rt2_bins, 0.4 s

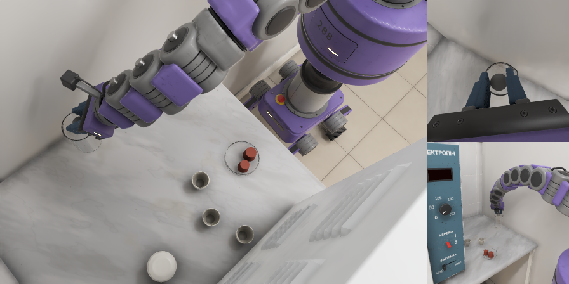R 812 -143 982, 47 -48 -74, -72 -69 -1, 30. Camera 812 223 1704, -27 -21 -94, -79 60 9

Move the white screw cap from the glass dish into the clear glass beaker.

0 134 122 126 128 128 129 180
